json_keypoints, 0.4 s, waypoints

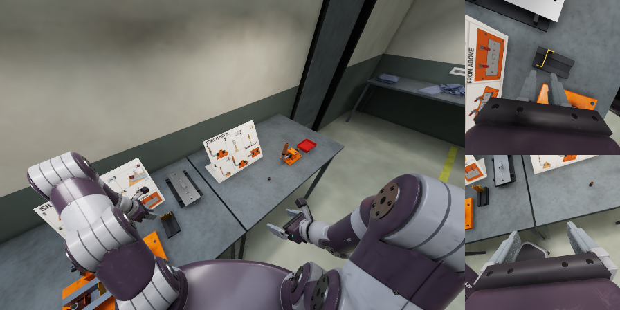R 294 -175 1111, 55 41 -73, 59 -81 -1, 94. L 362 409 980, 26 -24 -93, -66 -75 0, 26. Base. Camera 24 4 1711, 73 2 -69, 3 -100 0
{"right": {"points": [228.6, -223.3, 1198.8, 260.6, -128.7, 1111.2, 327.9, -220.7, 1110.6]}, "left": {"points": [330.5, 437.6, 1092.3, 346.7, 391.6, 980.3, 377.5, 426.2, 980.1]}, "base": [0.0, 0.0, 0.000]}

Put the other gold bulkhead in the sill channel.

{"right": {"points": [228.4, -223.7, 1198.7, 260.4, -129.0, 1111.1, 327.7, -221.0, 1110.5]}, "left": {"points": [360.4, 417.7, 1035.4, 368.7, 369.9, 923.3, 405.4, 398.1, 923.5]}, "base": [-0.1, -0.1, 0.000]}
